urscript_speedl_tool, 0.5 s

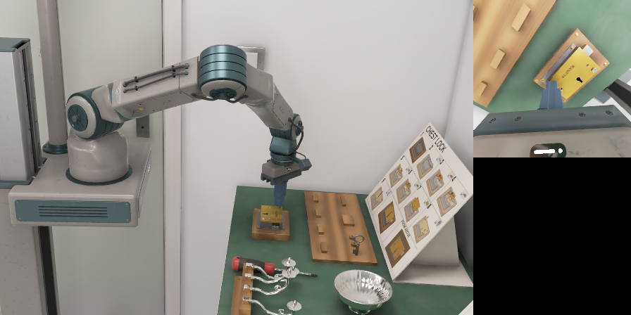R 148 716 1393, 0 100 0, -75 0 -66, 0. Base. Camera 779, 2 39 92, 100 -4 0

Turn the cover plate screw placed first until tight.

speedl(in_tool([0.000, 0.001, 0.015, 0.00, 0.00, 0.65]), a=5)
rq_move(255)
set_base([0.000, 0.000, 0.000])
